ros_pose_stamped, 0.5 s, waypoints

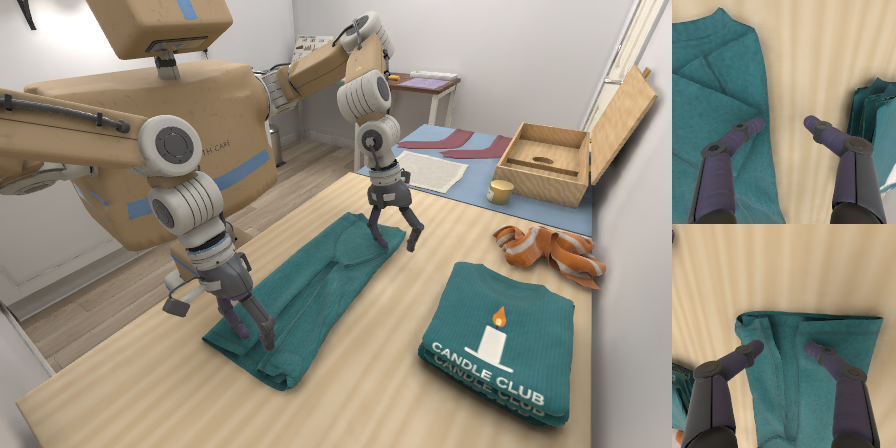R 425 -176 42, 31 2 -95, -95 -5 -31, 46, tips 0 -32 146, 0 31 147. L 494 162 48, 25 2 -97, 97 5 26, 46, tips 0 31 146, 0 -31 146. Base. Camera 718 -332 468, -51 64 -57, 79 61 -1
right_pose: {position: {x: 0.4253, y: -0.1756, z: 0.0418}, orientation: {x: -0.716, y: 0.681, z: -0.108, w: 0.113}}
right_gripper: {position: 0.0459}
right_thumb: {thumb_x: 0.0000, thumb_y: -0.0318, thumb_z: 0.1456}
right_index: {index_x: 0.0000, index_y: 0.0307, index_z: 0.1466}
left_pose: {position: {x: 0.4940, y: 0.1620, z: 0.0478}, orientation: {x: 0.683, y: 0.719, z: 0.095, w: 0.087}}
left_gripper: {position: 0.0458}
left_thumb: {thumb_x: 0.0000, thumb_y: 0.0315, thumb_z: 0.1459}
left_index: {index_x: 0.0000, index_y: -0.0309, index_z: 0.1465}
base: {forward: 0.0000, left: 0.0000, turn_left: 0.000}

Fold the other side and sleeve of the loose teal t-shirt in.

right_pose: {position: {x: 0.4280, y: -0.1725, z: 0.0646}, orientation: {x: -0.716, y: 0.681, z: -0.107, w: 0.113}}
right_gripper: {position: 0.0462}
right_thumb: {thumb_x: 0.0000, thumb_y: -0.0316, thumb_z: 0.1456}
right_index: {index_x: 0.0000, index_y: 0.0310, index_z: 0.1467}
left_pose: {position: {x: 0.4918, y: 0.1571, z: 0.0797}, orientation: {x: 0.681, y: 0.716, z: 0.113, w: 0.103}}
left_gripper: {position: 0.0460}
left_thumb: {thumb_x: 0.0000, thumb_y: 0.0316, thumb_z: 0.1459}
left_index: {index_x: 0.0000, index_y: -0.0314, index_z: 0.1467}
base: {forward: 0.0001, left: 0.0001, turn_left: 0.000}
